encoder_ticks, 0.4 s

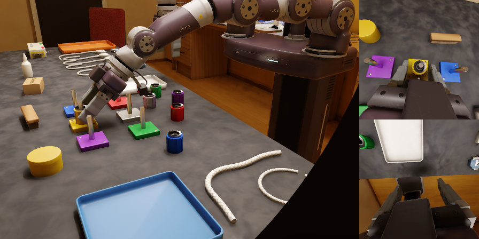R joints 1 0 35 101 0 44 -2, 395 -198 104, 0 0 -100, 0 -100 0, 94. L joints -13 76 2 34 1 23 0, 780 22 38, 68 -16 -71, -22 -98 1, 56. Torso joints 608. Camera 980 721 328, -52 -75 -41, -82 57 0
2065,2053,2444,3196,2048,2547,2031,94,1901,2913,2073,2433,2057,2313,2046,56,608

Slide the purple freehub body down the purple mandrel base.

2065,2052,2445,3197,2048,2546,2030,94,1900,2817,2097,2501,2055,2317,2049,56,608
